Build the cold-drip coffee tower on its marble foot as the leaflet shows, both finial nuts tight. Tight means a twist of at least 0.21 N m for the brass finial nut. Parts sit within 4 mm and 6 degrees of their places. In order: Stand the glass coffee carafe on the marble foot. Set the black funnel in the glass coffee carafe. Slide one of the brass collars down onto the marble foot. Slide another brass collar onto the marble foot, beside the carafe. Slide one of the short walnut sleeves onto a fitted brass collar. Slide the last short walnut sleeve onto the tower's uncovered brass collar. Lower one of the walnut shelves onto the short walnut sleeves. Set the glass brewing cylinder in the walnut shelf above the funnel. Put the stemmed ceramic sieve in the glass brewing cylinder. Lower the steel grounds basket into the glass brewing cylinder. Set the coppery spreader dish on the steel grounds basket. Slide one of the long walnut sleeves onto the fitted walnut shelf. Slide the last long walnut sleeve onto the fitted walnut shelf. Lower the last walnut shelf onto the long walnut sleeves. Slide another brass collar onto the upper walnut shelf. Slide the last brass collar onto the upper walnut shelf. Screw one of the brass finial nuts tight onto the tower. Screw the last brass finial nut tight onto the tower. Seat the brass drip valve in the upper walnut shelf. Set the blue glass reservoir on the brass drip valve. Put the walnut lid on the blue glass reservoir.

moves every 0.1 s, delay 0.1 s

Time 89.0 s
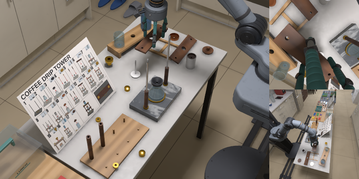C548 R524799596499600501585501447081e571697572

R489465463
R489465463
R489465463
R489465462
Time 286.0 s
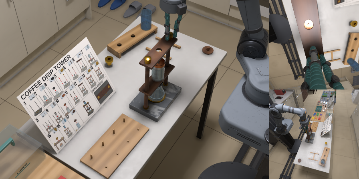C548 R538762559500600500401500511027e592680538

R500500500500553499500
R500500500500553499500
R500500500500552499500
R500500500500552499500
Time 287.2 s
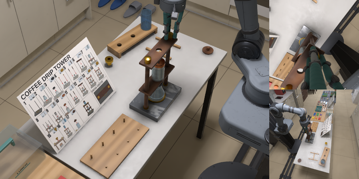C548 R538762559500600500573500568027e591679536

R499500501500552500500
R499500501500552500500
R499500501500552499500
R499499501500552499500
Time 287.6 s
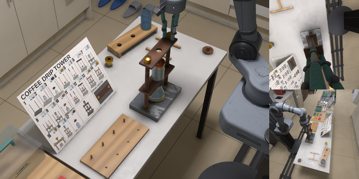C548 R538762559500600499599500486027e591678534

R499499501500553500500e499499499
R499499501500553500500
R499499501500552500500
R499499501500552499500
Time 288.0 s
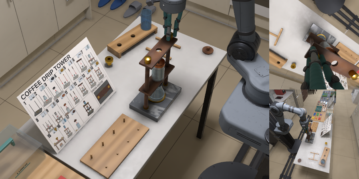C548 R538762559500600499559499419027e590678533

R499499501500552499500
R499499501500553499500
R499499501500553500500
R499499501501549499510e498500497
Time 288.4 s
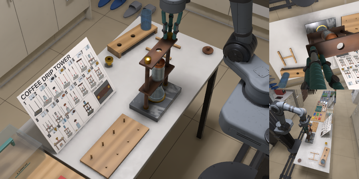C548 R538762559500600499483499401027e589677531

R499499501500530499508
R500500501500510500500
R500501500500501500500
R500500499
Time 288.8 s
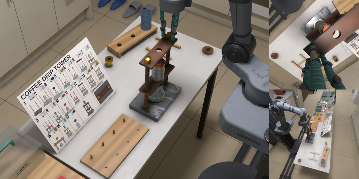C548 R538762559500600500449500414035e588677530

hold
hold
R500500500500477500500
R500500500500454500500
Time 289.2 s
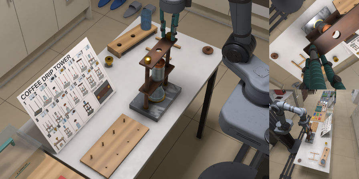C548 R538762559500600500453500412035e588677530

R501500500500446501500
R501500500500446501500
R500500500500446500500
R500500500500446500500
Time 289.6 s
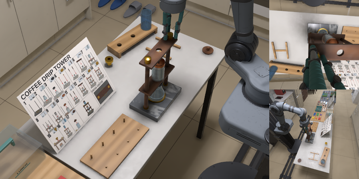C548 R538762559500600500531500405035e589678532

R500500500500445500500
R500500500499445501500
R500500500499446501500
R500500500500446501500
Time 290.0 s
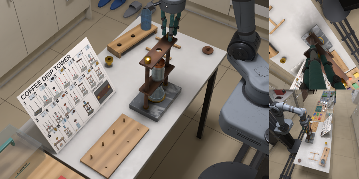C548 R538762559500600499591499459035e590678534

R500499500500446500500
R500499500500446500500
R500500500500445500500
R500501500500445501500
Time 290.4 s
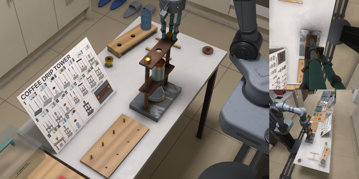C548 R538762559501600500592500539035e591678535

R500500499500446501500
R500500500500446500500
R500500500500446500500
R500500500500446500500
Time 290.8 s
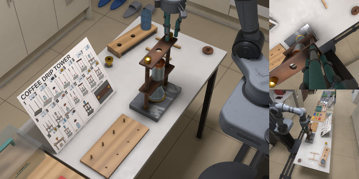C548 R538762559500600500534500594035e592679536

R500500500500446500500
R500500500500445500500
R500500500500445500500
R500500500500446500500
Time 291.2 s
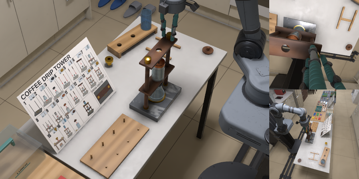C548 R538762559500600500454500589035e592679537

R500500500500446500500
R500500500500446500500
R500500500500446500500
R500500500500447500500
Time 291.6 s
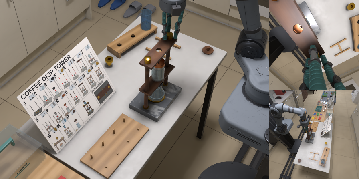C548 R538762559500600500404500527035e592680537

R500500500500457500500
R500500500500469500488
R500501500500484500500
R500501500500495500500
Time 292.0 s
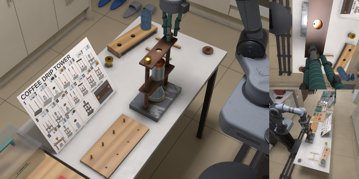C548 R538762559501600500405501470031e592680538

hold
hold
R500501500500522500493e502502502
R500501500500544500504
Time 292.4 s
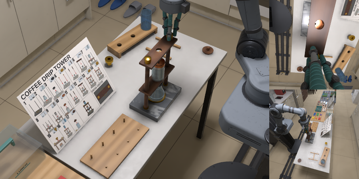C548 R538762559501600500404501472027e592680538

R500500500500553500500
R500500500500553500500
R500500500500552500500
R500500500500552500500
